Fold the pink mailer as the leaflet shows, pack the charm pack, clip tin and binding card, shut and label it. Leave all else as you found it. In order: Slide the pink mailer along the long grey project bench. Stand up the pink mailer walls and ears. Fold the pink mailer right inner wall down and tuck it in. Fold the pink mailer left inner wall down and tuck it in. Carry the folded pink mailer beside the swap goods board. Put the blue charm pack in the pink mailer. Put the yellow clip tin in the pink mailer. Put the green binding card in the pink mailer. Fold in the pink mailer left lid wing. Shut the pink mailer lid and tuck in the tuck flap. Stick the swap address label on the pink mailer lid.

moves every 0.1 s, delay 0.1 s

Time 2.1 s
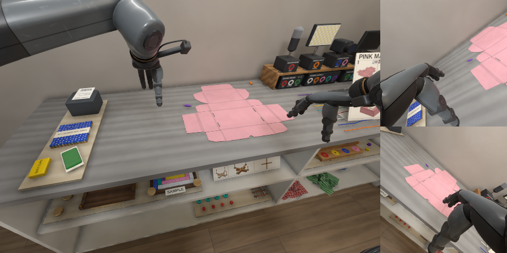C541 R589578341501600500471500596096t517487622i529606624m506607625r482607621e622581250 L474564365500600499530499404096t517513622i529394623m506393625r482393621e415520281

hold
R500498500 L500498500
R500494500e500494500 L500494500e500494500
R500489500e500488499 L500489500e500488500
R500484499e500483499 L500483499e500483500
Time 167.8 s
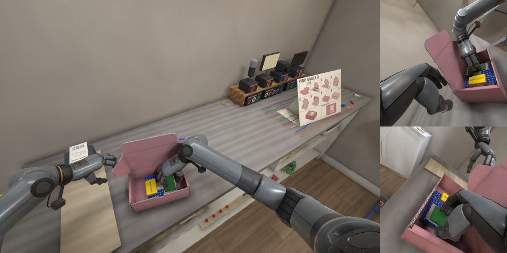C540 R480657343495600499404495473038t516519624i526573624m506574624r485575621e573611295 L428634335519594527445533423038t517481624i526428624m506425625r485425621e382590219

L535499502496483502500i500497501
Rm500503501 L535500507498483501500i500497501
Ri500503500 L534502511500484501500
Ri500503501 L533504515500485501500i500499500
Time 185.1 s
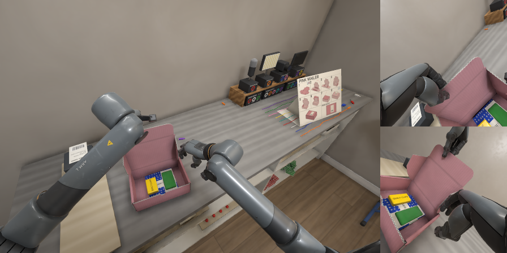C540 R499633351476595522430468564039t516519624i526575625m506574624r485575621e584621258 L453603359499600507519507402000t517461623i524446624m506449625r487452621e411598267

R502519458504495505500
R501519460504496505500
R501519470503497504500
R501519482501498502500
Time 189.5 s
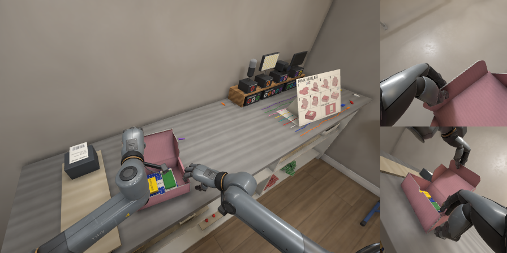C540 R501648338463589526426455549040t516519624i526575625m506575625r485575621e596615248 L453611361479560577515580442000t516459623i524445624m506446626r487447622e405610246

L496529509516500504500
L496529511513500503500
L496528512511500502500t504472487i499513495m500511494r500505498
L496525512508501501500
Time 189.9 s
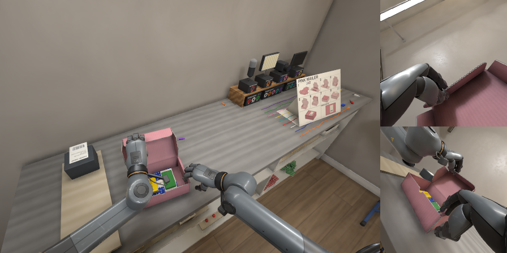C540 R501648338463589526426455549040t516519624i526575625m506575625r485575621e596615248 L452619364475539588510592462000t516460623i524446624m506445626r487447622e407611247

L497523510505501500500
L498517507502501500500
L499512503
L501508500
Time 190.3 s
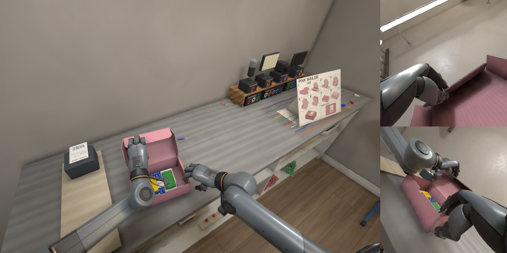C540 R501648338463589526426455549039t516519624i526575625m506575624r485575621e596615248 L451623367474532591507595469000t516460623i524445624m506444626r487446622e409611250

L502506496
L505501488497501498500
L508496481
L510493476496500498500
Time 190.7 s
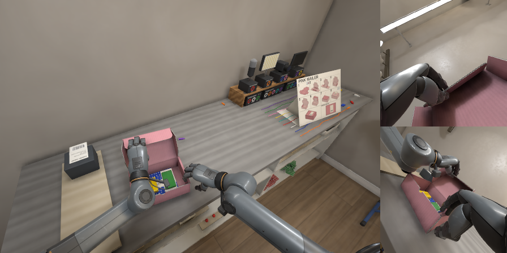C540 R501648338463589526426455549039t516519624i526575625m506575624r485575621e596615248 L453620362475533591508594468000t516460623i524445624m506444626r487446622e407612246

L510492473495500498500
L511495472495501497500e493503481
L511498472e495502482
L511502471496500498500e497504481
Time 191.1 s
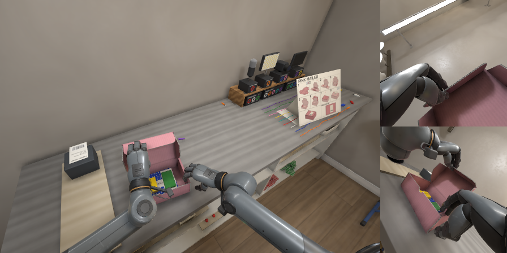C540 R501648338463589526426455549040t516519624i526575625m506575624r485575621e596615248 L457615349475536590509593465000t516460623i524445624m506445626r487446622e405613239

L511504472
L509505477497500499500
L506505484497501499500
L502504493
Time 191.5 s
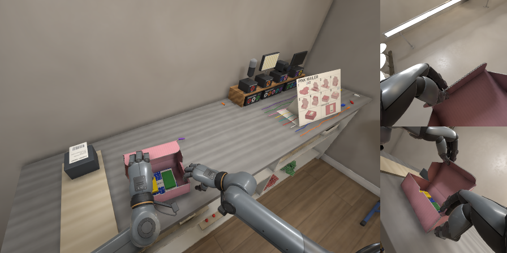C540 R501648338463589526426455549039t516519624i526575625m506575624r485575621e596615248 L462616338476539589509592462000t516460623i524446624m506446626r487447622e405615233

hold
L499503502
hold
R500511501t500497500i500503500m500501502r500503500 Lt504478490i499509496m500508496r500503499
R500505500t500492500i501508500m500508502r499508500 Lt501492498i500503499m500503499r500501500
R501496501t500486500i501513500m500516501r499513500 Lt500501500i500499500m500499500r500499500
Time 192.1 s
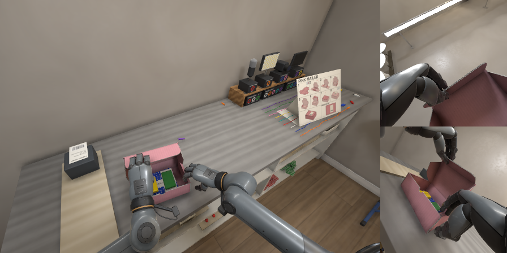C540 R501648338463589526425455549042t516518624i526576625m506575625r485577621e596615247 L462616337476540589509592461000t516461623i524446624m506446626r487447622e405615232

R503483506496502496500t500483500i502516500m500520501r499516500 Lt500501500i500499500m500499500r500499500
R508470513495504494500t500485500i501514500m500518499r499514500 Lt500501500i500498500m500498500r500498500
R516466523493505492500m500509499 Lt500501500i500498500m500498500r500497500
R521466532492507489500m500502499 L500501499t500505499i501495500m500494499r499493499
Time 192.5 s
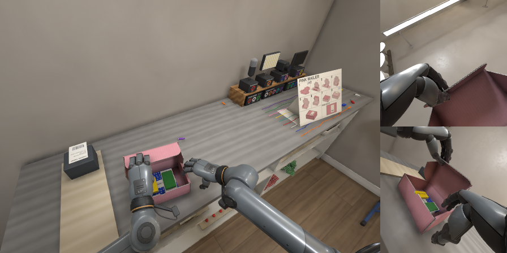C540 R505639340470593521425464555080t516499624i528594625m506597626r483594621e597614253 L462616337476540588510591461004t516463624i524443625m506443626r487445622e405615231

R519465535490508488500 L503501494t500511499i501489500m500488499r499488499
R513462534490509488500 L505502486t500515500i501484500m500483498r499485499
R504458532489510489500 L505503476499500499500t500514500i502482499r499490500
R495455528489511489500 L502504469497500499500i501486499m500493500r499491500
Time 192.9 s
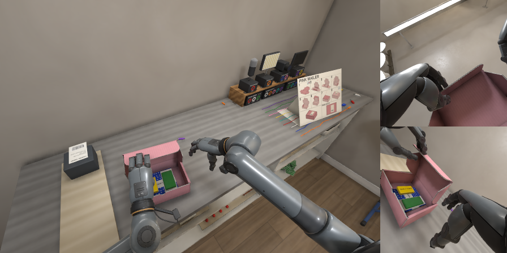C541 R512624354489599510428485568083t516497624i528596625m506597625r483596621e594610276 L463617332476541588510591460029t516475624i526429625m506429624r485431621e405615227

R487454524490511490500 L490506466492500498500i500496500e486492473
R480455520490510491500 L477510468487500496500i500503500e477483468
R473456517491510493500 L474514475484502496500i500505501m500501500r500499500
R469458513491510493500 L477517482483504497500
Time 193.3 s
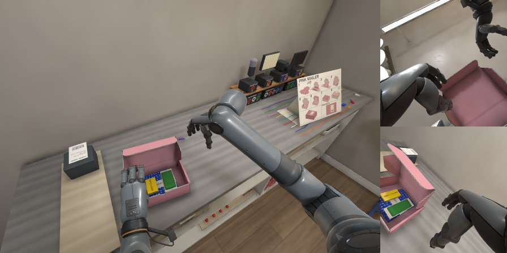C541 R507606363503600495439506579083t516497624i528596625m506597625r483596621e581600302 L458620319479554581514584448041t516481623i526423624m506425625r485425621e397609214

R465469507490511493500 L484519491482506497500
R461483499489510493500e458476531 L489520498483507497500
R457499491488510494500e468474524 L492521501483507498500
R456510485487510494500e475471520 L492521501483508498500
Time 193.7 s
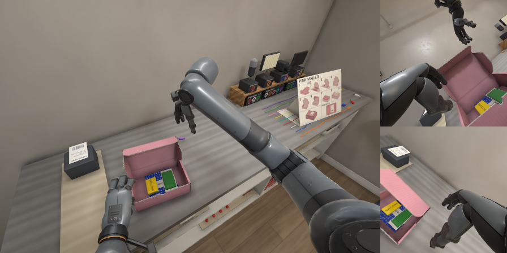C541 R492594364512597478453525585083t516497624i528596625m506597625r483596621e564588316 L452629315488574566511567427040t516481623i526425625m506425625r485425621e390601210

R460514484487509494500e477473516 L493521500483508498500
R467512486489508496500e479478512 L493521500484508498500
R479508491493505498500e488485507 L494521501487506498500
R491504496e497490504 L496521501491504499500
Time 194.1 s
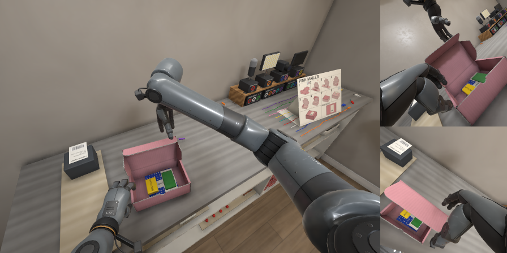C541 R476600357516590460467543584083t516497624i528596625m506597625r483596621e556578322 L449639314497588547503547412040t516481623i526425625m506425625r485425621e385594212

R499501499 L499521500
L501520500
R500500499500500500500 L501517499
L500512499
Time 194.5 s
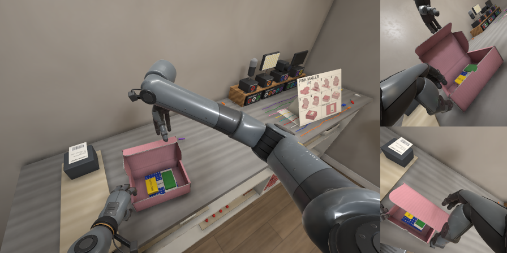C541 R475600356516590459467544584083t516497624i528596625m506597625r483596621e556577322 L449648314499591542501542409040t516481623i526425625m506425625r485425621e386596212

R499500500 L499506500500500499500
hold
L500500500
hold
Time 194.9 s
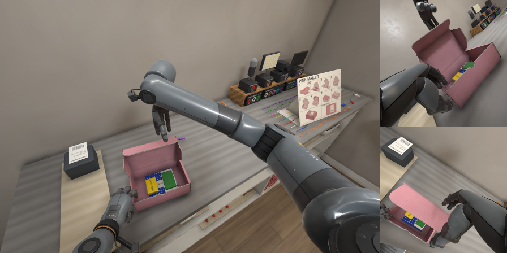C541 R475600356516590459468544584083t516497624i528596625m506597625r483596621e556577322 L449650314500591542502542409040t516481623i526425625m506425625r485425621e386597211

hold
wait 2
R500500499 L501498499
hold
hold
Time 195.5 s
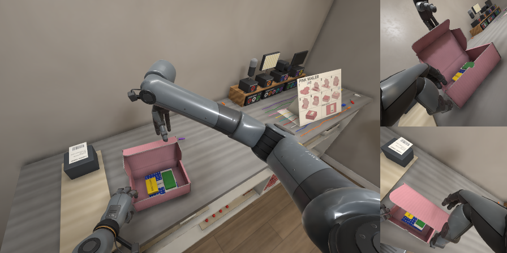C541 R475600356516590459468544584083t516497624i528596625m506597625r483596621e556577322 L449650314500591542502542409040t516481623i526425625m506425625r485425621e386596211

hold
L500501498
R501501499e505495501 L501503497
R502507495e510494501 L502507497
R504512491e512500499 L502510498
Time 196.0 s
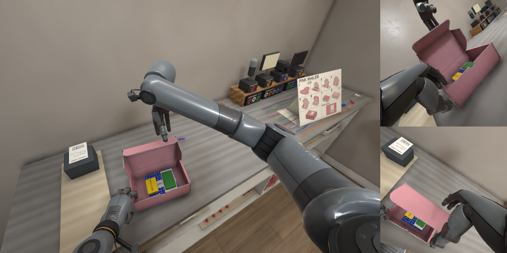C541 R475601356516590459468544584083t516497624i528596625m506597625r483596621e558576322 L449651313500591542502542409040t516481623i526425625m506425625r485425621e387597211

R505517488 L501511498
R506519487501500501500 L500511499
R507520485502500501500
R507523483503500501500 Lm500505501
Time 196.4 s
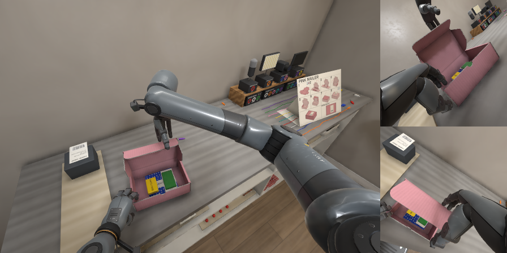C540 R477607351515591461467541585080t516497624i528596625m506590624r483596621e563580321 L449652314499590545502545410042t516481623i526425625m506421624r485425621e387598211

R506526486506500502500m500511501 L500509501497500500500m500506501
R505529489508500503500m500516501 Lm500507501
R503529495507500503500m500524502 Lm500508501
R502530500505500502500m500531503 Lm500510500
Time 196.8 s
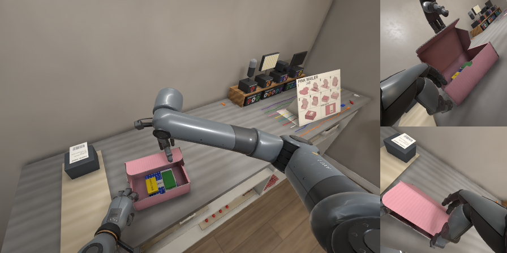C540 R479614345511596473466529589072t516497624i528596625m506575620r483596621e570585318 L449652314498589545502545411042t516481623i526425625m506420625r485425621e387598212

R500531505505499502500m500537504
R500534506504499502500m500542504 Lm500511499
R499522508504500502500m500517498 Lm500512498
R500512503503500501500t501508502i500495501m500495501r500497500e502508494 Lm500510499
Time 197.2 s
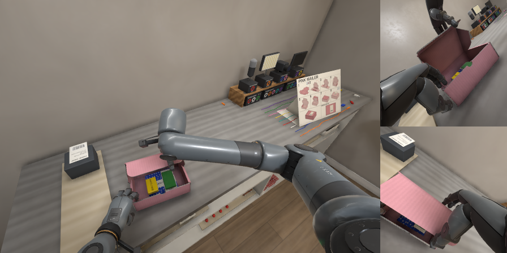C540 R479623345507598483464519592093t517495623i528598624m506611623r483597621e574589313 L449651313498589545501545411040t516481623i526425625m506424624r485425621e387598210

R500506501501500501500t500523502i499487502m500483502e500507496
Rt501538499i498478501m500479501r500494501 Lm500510499e499499504
Rt501544496i498472501m500482500r501492501
R500503501t501532497m500489500r501490501
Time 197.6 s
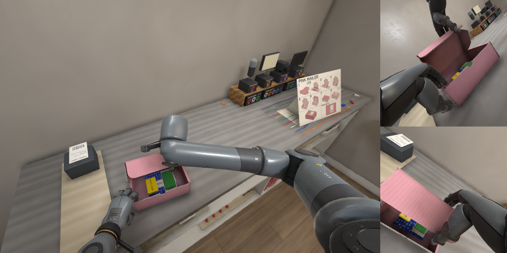C540 R479625346505599486464515592063t517514625i528592625m506595625r483594621e574591312 L449651314498589545501545411040t516481623i526425625m506424625r485425621e387598211

Rt502522492i498472495m500481498r500496500
Rt501510495i498476495r500497500 Lm500510500
Rt500505497i499481497m500488499
Rt500504499i499486498m500494500r500498500
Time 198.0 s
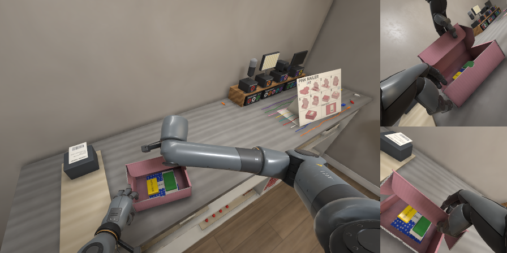C540 R479625347506599485465516592026t517532621i526574624m506575623r484587621e574591312 L449651314498589545501545411040t516481623i526425625m506425624r485425621e386597211

Rt499502500i499490499
Rt499499500i500494499m500499500
Rt499497501i500496500m500502501 L499506497
R497501500t499496501i500498500m500503501 L497499496
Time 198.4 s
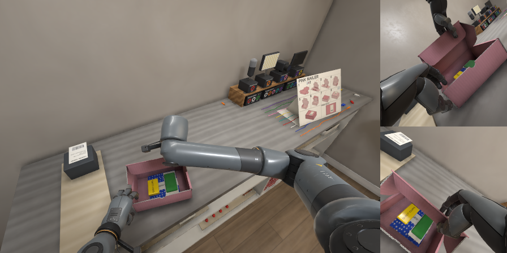C540 R479625346506599485465516592027t516527623i526571624m506571623r484585621e574591312 L449651313498589545501545411040t516481623i526425625m506425625r485425621e386597211

R498502498501499500500t499498500i500498500 L487489496495500499500m500509498
R499504496504499501500i500498500 L475479498494500499500m500505499
R501507492508500502500t500501500 L467473502493500499500m500496500
R503511488513500503500t501502500i500499500m500501500 L464475506491499499500m500492501e479452505
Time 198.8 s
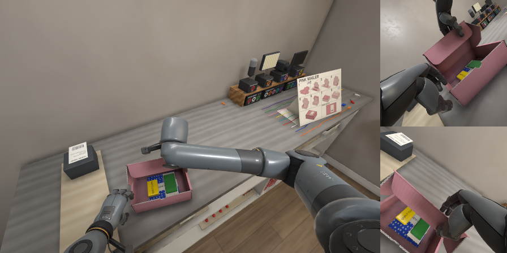C540 R479626345505599489464512593035t515521623i526572625m506574624r484585621e576592310 L442645312499592539502539408035t516481623i526425625m506434624r485425621e380586209

R504513487516499503500t501502500 L467480512488496499500
R504515486517499503500t501502500 L474485517485493499500
R504517487517500504500 L480488520483492499500m500498500
R503518488517500504500 L482489520483492499500
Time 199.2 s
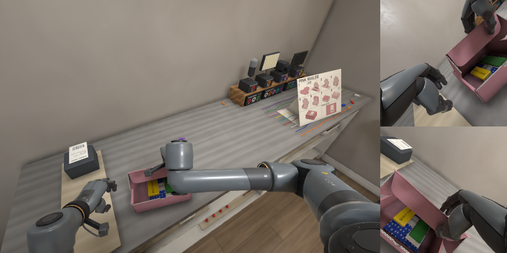C540 R480630341499599512464488593037t515520624i526572625m506575624r484585621e582597304 L429637317499598521509521403039t516481623i526425625m506426625r485425621e375572218

R503518490517499503500e509509486 L486491517485493498500
R503519491517499503500e508508487 L489494513488494499500
R503520492517500504500e506510486 L493497508493497499500
R503521493517500504500i500499500e504511486 L498499503
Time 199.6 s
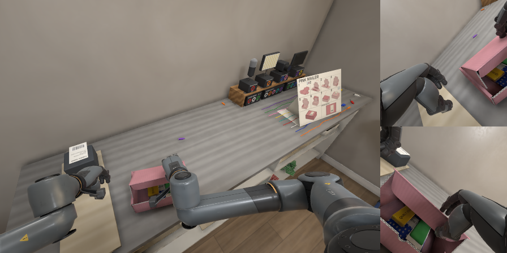C540 R481636337492593536466463586038t516519624i526572625m506575624r484585621e586601298 L424634323500600501518501402040t516481623i526425625m506425625r485425621e375569226

R503518494515499503500e502509489
R502514496512499502500e501507493
R501509499507500501500
R500505501
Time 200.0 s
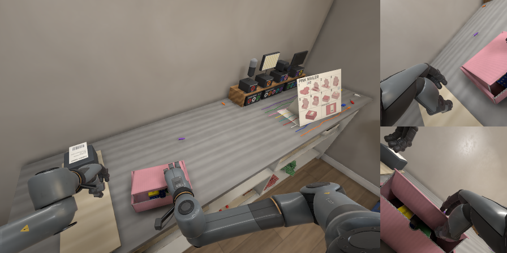C540 R482641335487583554468445577039t516519624i526574625m506575624r484585621e586604295 L423633323500600500518500402040t516481623i526425625m506425625r485425621e375569226

R500502501500500500500
hold
R500502502
hold
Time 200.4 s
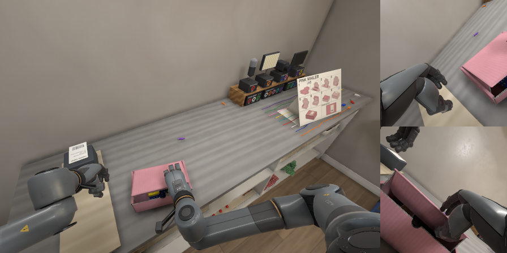C540 R482642335487582555469444576040t516518624i526574625m506575624r484585621e586604295 L423633323500600500518500402040t516481623i526425625m506425625r485425621e375569226

R500501502499500499500t500502500i500498500 L497500499499499500500t500504500i500496500m500496500r500496500
R500500502496501499500t500501500i500499500 L488499496499497500500t500506500i501494500m500494500r499494500
R500499501493502500500t500499500i500501500m500501500r500501500 L477498493498495499500
R501497501489503500500t500499500i500502500m500502500r500502500 L465497488497492498500
R501496500486504500500t500499500i500502500m500503500r500503500 L456496485496491497500
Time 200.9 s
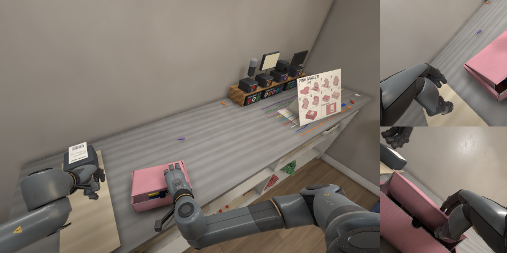C540 R482642334487586549470449581044t516515624i526576625m506576624r484586621e586604294 L417633320501600498524498403050t516486623i527420625m506420625r484419621e374563221

R501496498486503499500i500502500m500503500r500503500 L452496483496490497500
R502497496488503499500t500496499i501506500m500506500r499507500 L452495484496489498500
R503498494491503499500t501493499i501509499m500510500r499509500 L452495484496489498500
R503498491493502499500t501493499i501508499m500509500r499506500 L452495483496490497500
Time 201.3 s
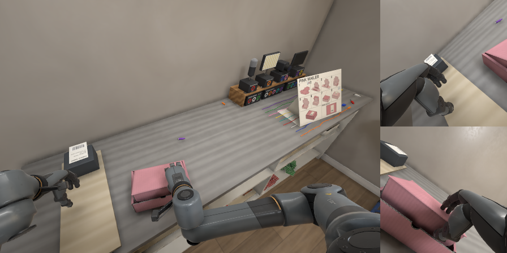C540 R483640332490594533473466590056t516511624i527583625m506583624r483592622e586604294 L397631313506600493538491408051t516487623i527419625m506419625r484419621e374550212

R504499490495502498500t501496500m500507500r500501499e499499501 L453495483496490497500
R503500491496502498500t500499500i500502500m500501500r500497499 L453495483495490498500
R502506493497501499500t500501500m500498500r500496500 L452496483495489498500
R502512495i500498500m500496500r500496500 L452496484496489498500
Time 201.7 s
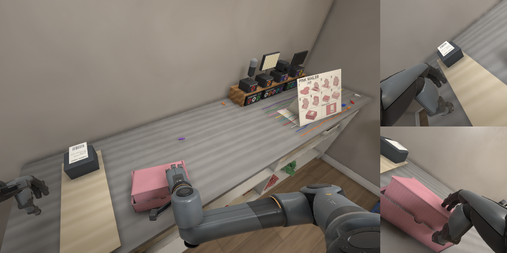C540 R484640329493596526475473593069t517506623i528591624m506592624r483593621e586604294 L377629306512599488551484416051t516487623i527419625m506419625r484419621e376540207

R502515496499500500500i500497500m500495500r500496500 L452495483496490498500
R502515497i500496500r500496500 L453495483496490497500
R501512498m500494500r500496500 L453495483496489497500
R500508499 L452495483495489498500
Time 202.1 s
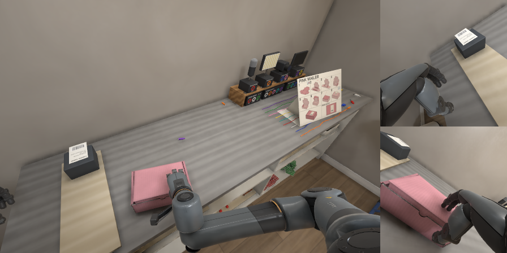C540 R485646327493596525475474593065t517507623i527587624m506590624r484589621e586606292 L356627298518597485563477426051t516487623i527419625m506419625r484419621e377537205

R500502499m500495500 L452496483495490498500
R500494500m500495500 L453496483496490498500
R500483500 L453496483496490498500
R500475501500499500500m500500501e502492508 L457496485496491498500
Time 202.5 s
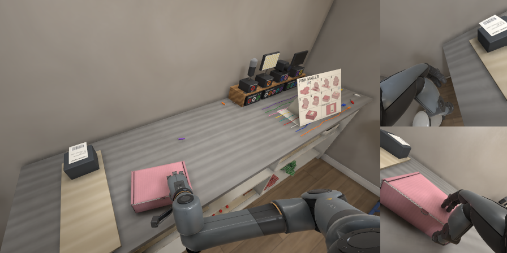C541 R485645327493597525475474593062t517507623i527587624m506585624r484587621e587605292 L336625290524595482573470438051t516487623i527419625m506419625r484419621e376539207

R503475503499495499500m500501500 L468497488497493498500
R507479505498491499500 L480498493498495499500
R512485505497487499500 L491499496
R514489506496484499500m500501500 L498499499
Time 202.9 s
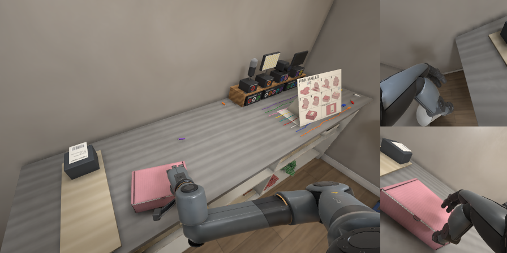C541 R487636328492597523466476591063t517507623i527587624m506585625r484587621e593598295 L324624286529594481577465446051t516487623i527419625m506419625r484419621e376542209

R515490506496483498500
R514489507496483498500
R513490507496483499500
R512490506497484499500
